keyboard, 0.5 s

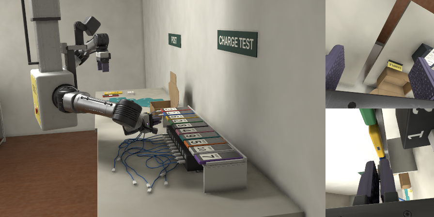R -45 500 1875, 77 0 64, 0 100 0, 7. L -366 265 2225, 0 100 0, -41 0 91, 94. Base. Camera 613, -1 23 97, 100 3 0

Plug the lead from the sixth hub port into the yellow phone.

R> d22 w5 x7
